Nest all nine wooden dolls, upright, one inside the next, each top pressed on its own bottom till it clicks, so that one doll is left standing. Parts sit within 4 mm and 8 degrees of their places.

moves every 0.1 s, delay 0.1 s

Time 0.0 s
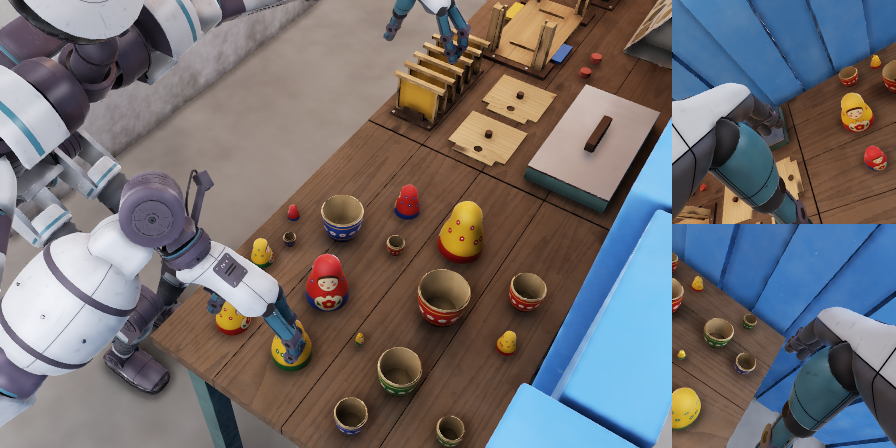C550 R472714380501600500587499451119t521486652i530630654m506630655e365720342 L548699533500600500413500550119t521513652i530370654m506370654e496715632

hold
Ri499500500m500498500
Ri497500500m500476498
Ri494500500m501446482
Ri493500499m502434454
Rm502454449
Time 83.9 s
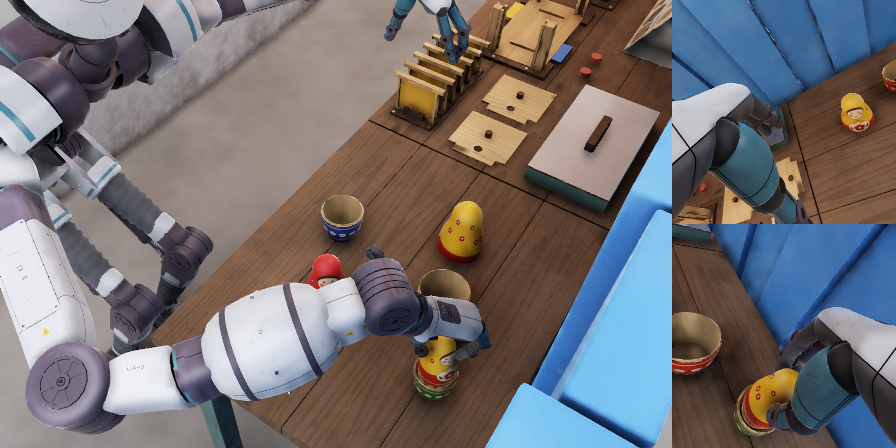C550 R548749388500600506600499508041t521525654i534587655m509586654e413716355 L548699533500600500413500550119t521513652i530370654m506370654e496714632

R500513501
R500509500
R500505500
R500501500
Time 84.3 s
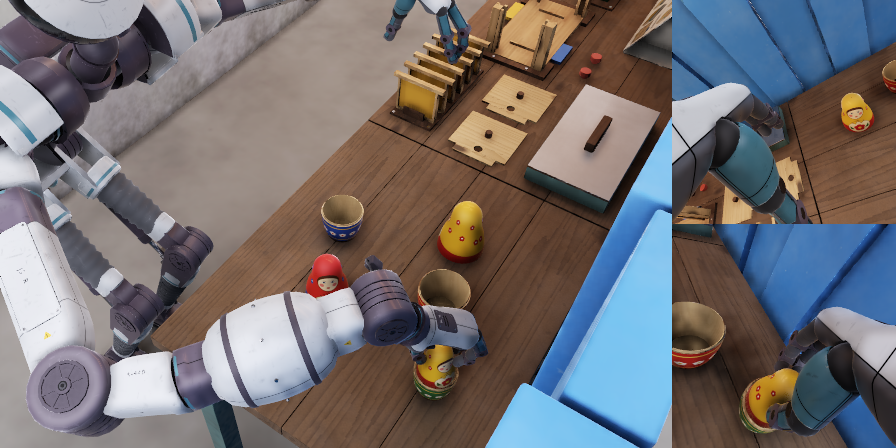C550 R548754388501600506600499508041t521525654i534587655m509586654e412719355 L548699533500600500413500550119t521513652i530370654m506370654e496714632

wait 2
R500501500t500505499i500498499m500498499
Rt499500500i500499500m500499500
Rt500499500i500501500m500501500
hold
R500500500t500499500i500501500m500501500
R500499500t500499500i500501500m500501500
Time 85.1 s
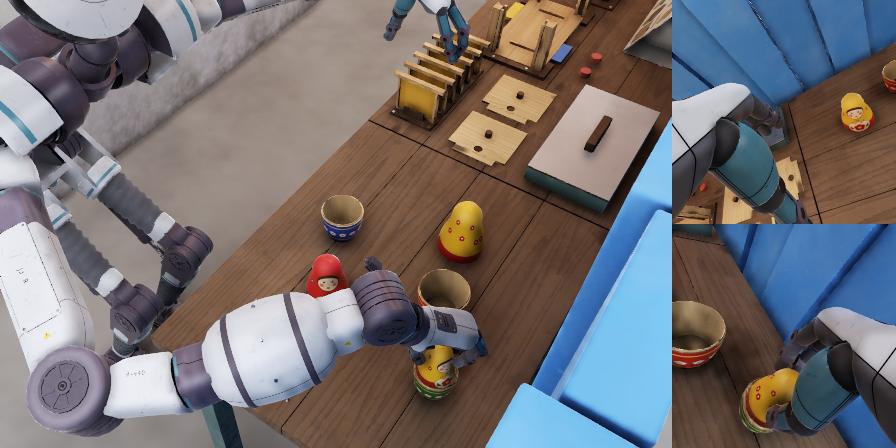C550 R548754388501600506600499508044t521523654i534588655m509588654e412719355 L548699533500600500413500550119t521513652i530370654m506370654e496714632

R500497500t500495500i500506500m500506500
R500494500t500493500i500509500m500509500
R499488500t500491500i500511500m500511500
R497481501499500500500t500491500i500510500m500511500
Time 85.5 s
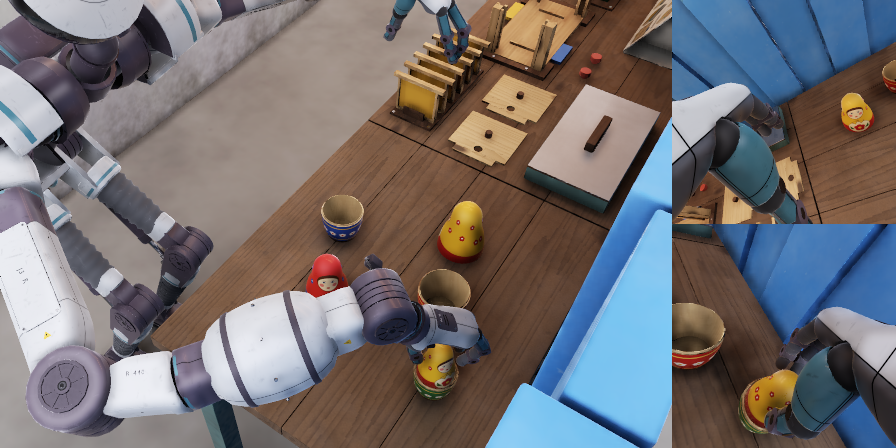C550 R548753388501600506600499508057t521518654i534596655m509595655e412719355 L548699533500600500413500550119t521513652i530370654m506370654e496714632

R487470504i499508500m500508500
R474463508499500501500e485482489
R459470512t501499500e472485484
R449486515499500501500e463494483
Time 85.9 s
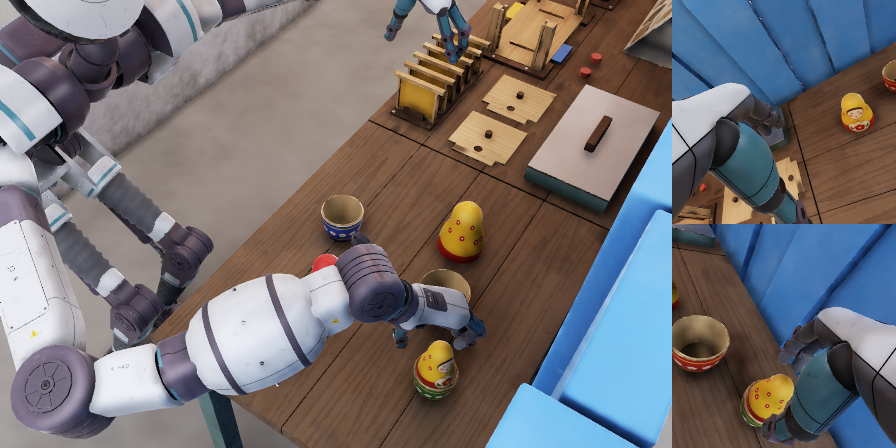C550 R540740390501600504600499508074t521511654i533605655m509605655e409714353 L548699533500600500413500550119t521513652i530370654m506370654e496715632

R445501516e459501484
R444506516e456502485
R444509516500499501500
R444508516499499501500
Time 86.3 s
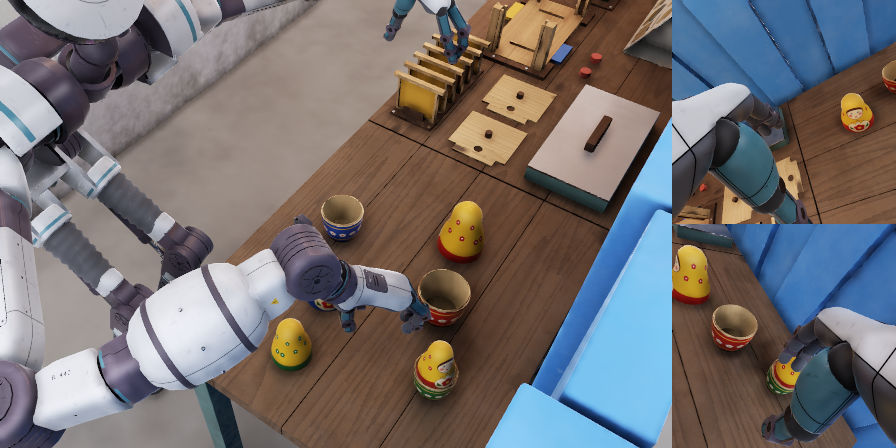C550 R518740397501600503600499508074t522510654i533605655m509605655e392713346 L548699533500600500413500550119t521513652i530370654m506370654e496715632

R444509516499500502500
R444510516e457498492
R448512515e458497494
R453514513500500502500e462498496
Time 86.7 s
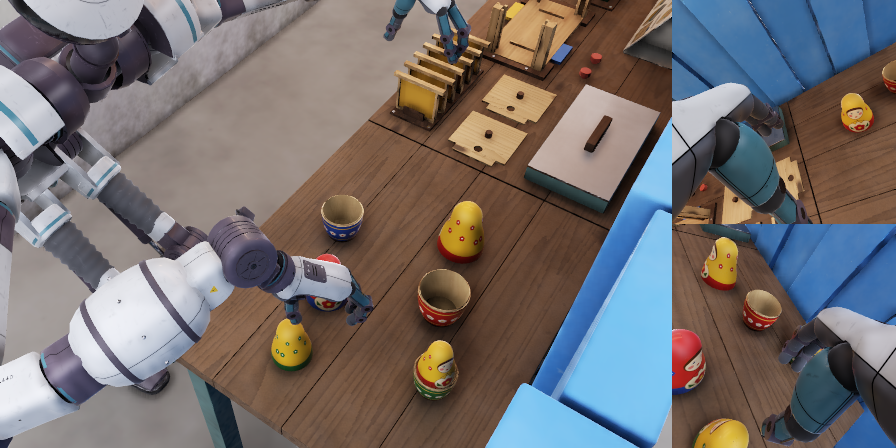C550 R495743403501600501600499508074t522510654i533605655m509605655e374713342 L548699533500600500413500550119t521513652i530370654m506370654e496715632

R466516510
R480517506
R492512503
hold
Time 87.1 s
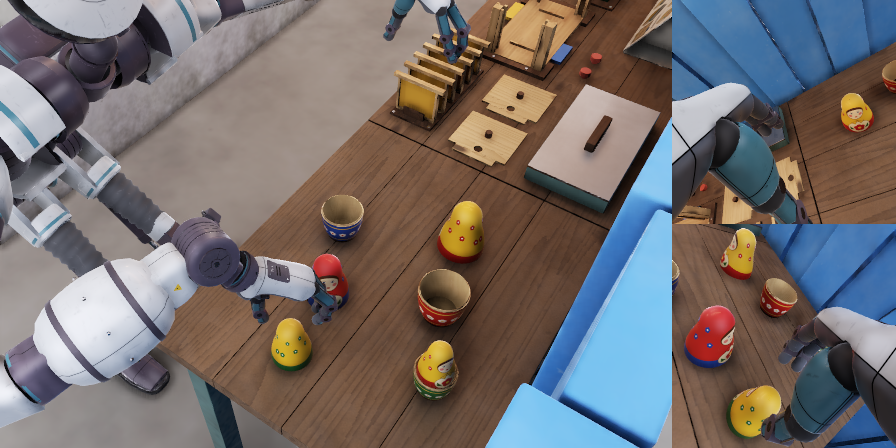C550 R483749407500600501600500508074t522510654i533605655m509605655e362714341 L548698534500600500413500550119t521513652i530370654m506370654e496714632

hold
hold
R500512500t500501500m500498500
R500526500t500504500i500497500m500495500
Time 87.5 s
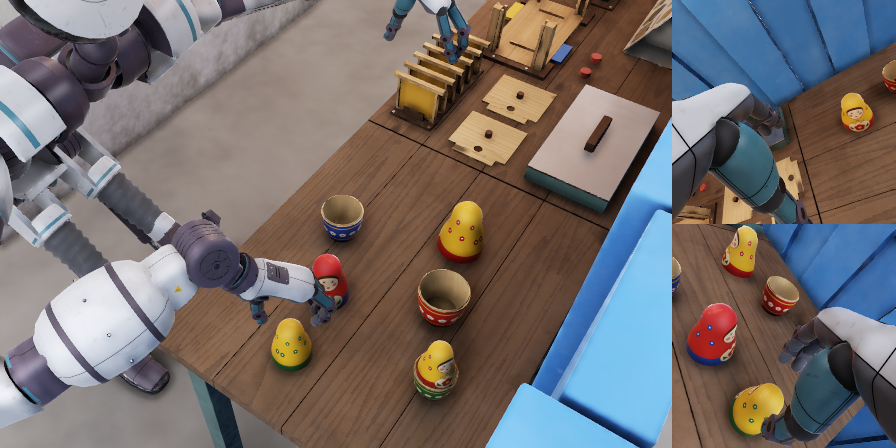C550 R482750407499600501600501508074t522510654i533605655m509605655e362714341 L548698534500600500413500550119t521513652i530370654m506370654e496714632

R500539499m500495500
R500541499t500504500m500495500
R499528500499499499500t500503500i500496500m500495500
Rt499503500m500495500e498501500
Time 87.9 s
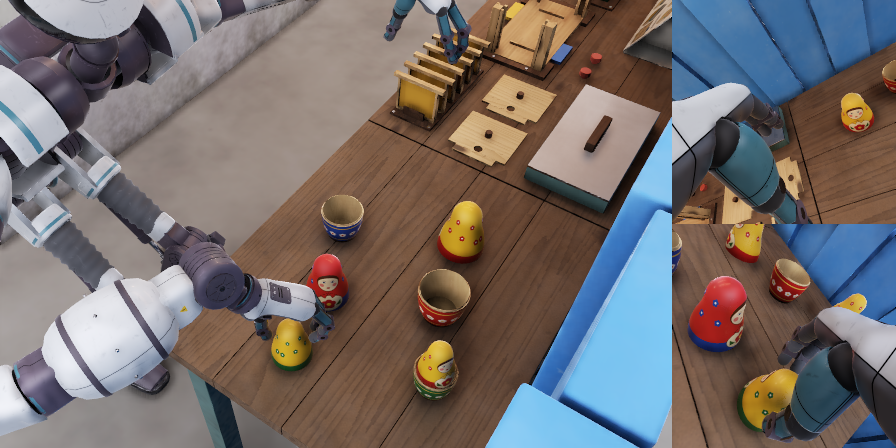C550 R482765407499600501600501508066t522515654i533602655m509599655e360720342 L548699533500600500413500550119t521513652i530370654m506370654e496714632

R500500500500500499500t499503500i500496500m500495500
Rt500504500i500495500m500495500
Ri501495500m500495500
R500500500t500504500i501494500m500495500
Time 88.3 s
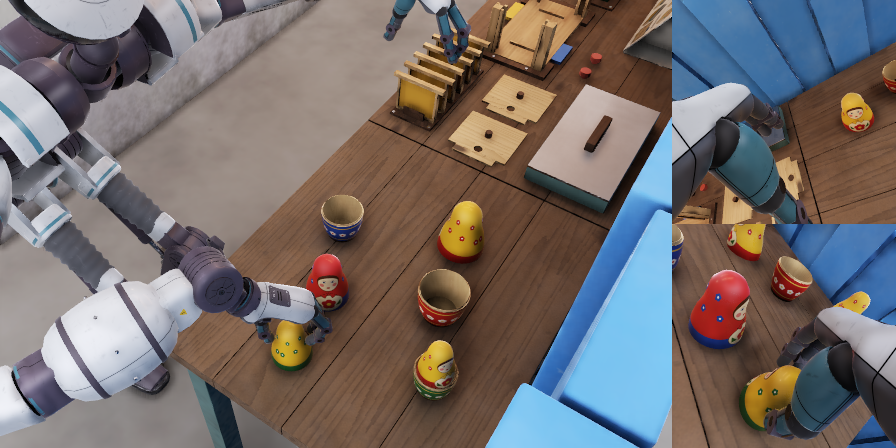C550 R482766407500600501600500508056t521519654i533596655m509592655e359720342 L548698534500600500413500550119t521513652i530370654m506370654e496715632

Rt500505500i500494500m500495500
Rt500500499i500493500m500500499
Ri500493499m500501499
Rt500504499i500498499m500498499
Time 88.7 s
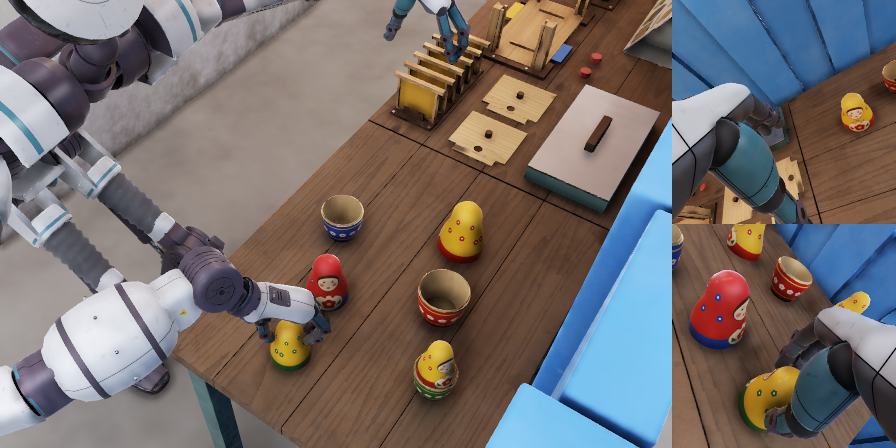C550 R482766407500600501600500508051t521519653i534590655m509590654e359720342 L548699533500600500413500550119t521513652i530370654m506370654e496715632

Rt500509499i499498499m500496499
Rm500496500
hold
Rt501507500
hold
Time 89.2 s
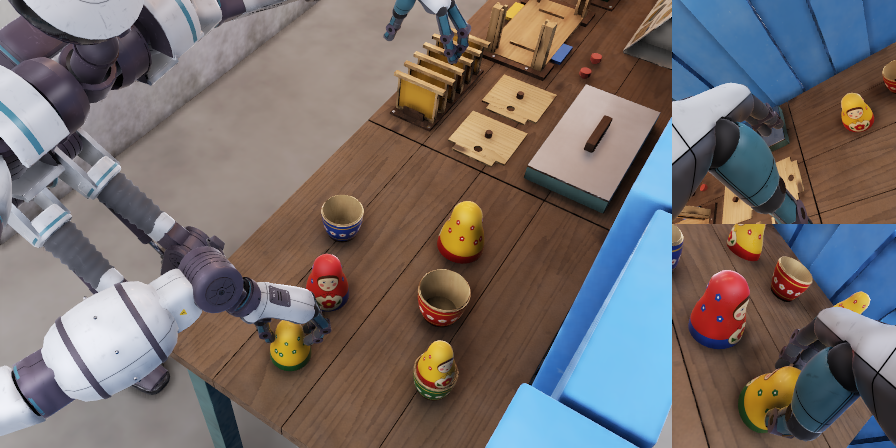C550 R482766407500600501600500508049t521520653i534589655m509590655e359720342 L548699533500600500413500550119t521513652i530370654m506370654e496715632

hold
R501491500
R504480499
R516470495
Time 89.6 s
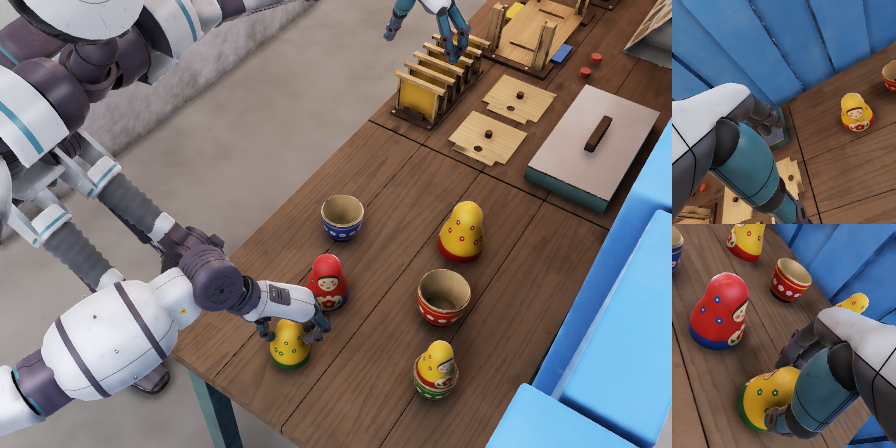C550 R482764407500600501600500508049t522520653i534590655m509590655e359720342 L548699533500600500413500550119t521513652i530370654m506370654e496715632

R530465492
R538464490e537489501
R540465489e538487502
R541466489e538488503
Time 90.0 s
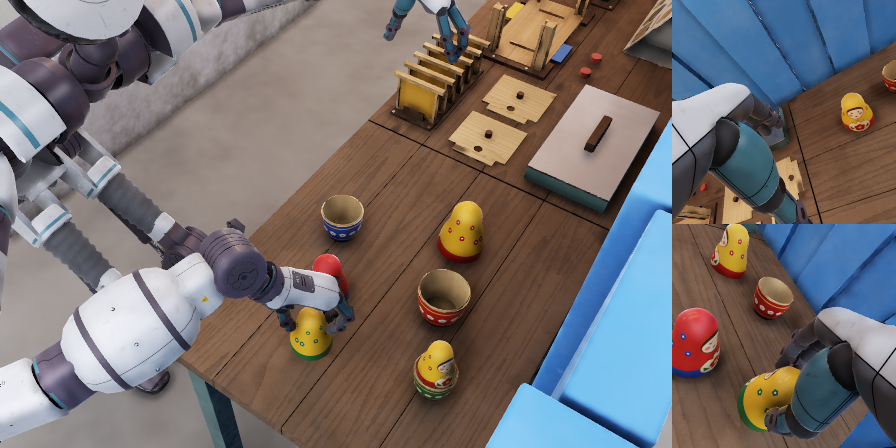C550 R495750403500600501600500508049t522520653i534590655m509590655e369716342 L548699533500600500413500550119t521513652i530370654m506370654e496715632

R541468489499500499500e538490505
R542469488e539490507
R543471487e538489508
R545474487e538489509
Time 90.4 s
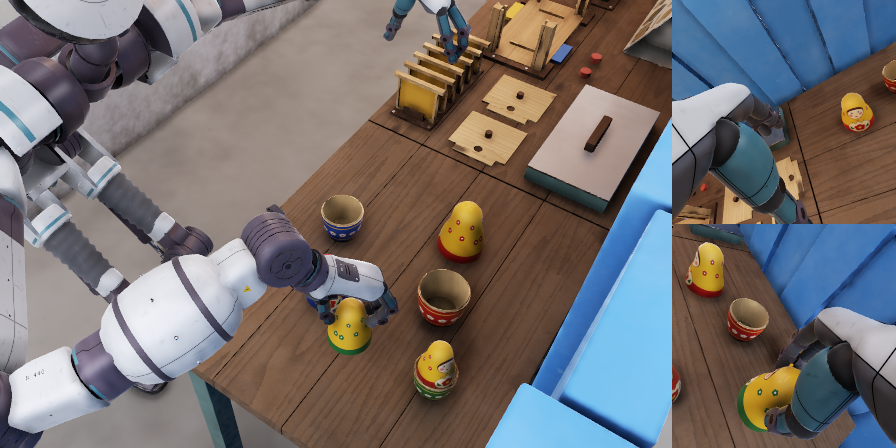C550 R512737398500600501600500509049t522520653i534590655m509590655e385712344 L548698533500600500413500550119t521513652i530370654m506370654e496714632

R546476487e539489511
R547478487e539489513
R547481487e537489514
R546485487
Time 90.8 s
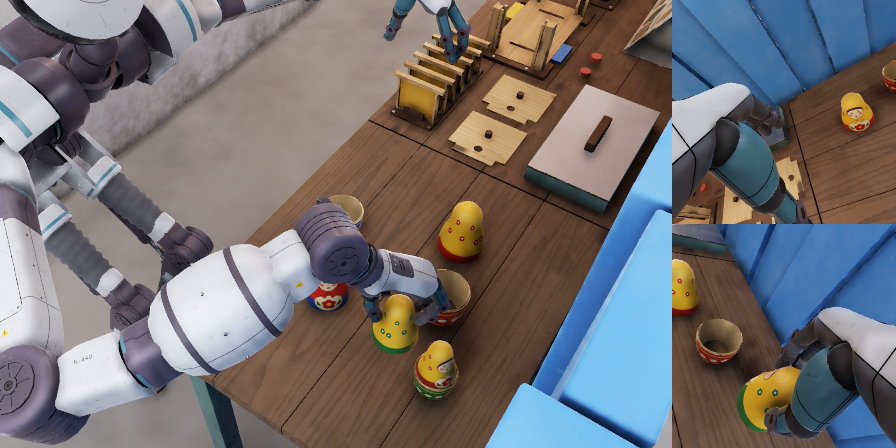C550 R531727393499600501600501509049t522520653i534590655m509590655e402707349 L548698533500600500413500550119t521513652i530370654m506370654e496715632

R542491488
R532500491
R520507494
R509507497
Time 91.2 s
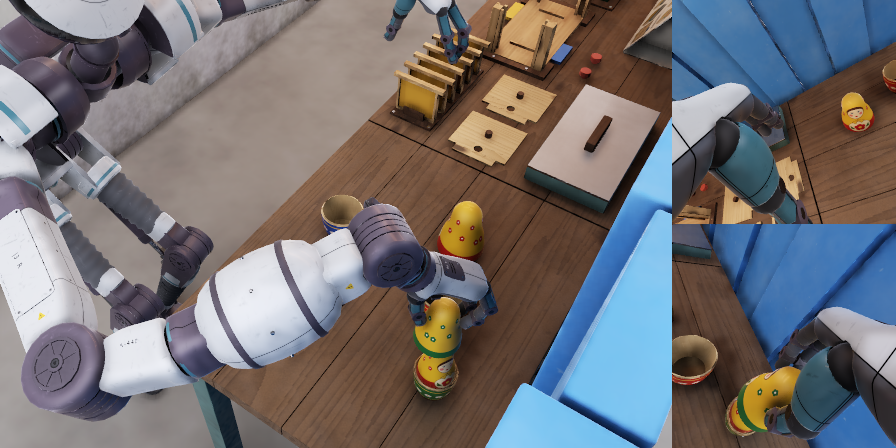C550 R547725389499600501600501509049t522520653i534590655m509590655e416704355 L548699534500600500413500550119t521513652i530370654m506370654e496714632

hold
hold
Rt499506500m500496499
R500503500499500499500t499508499m500495498
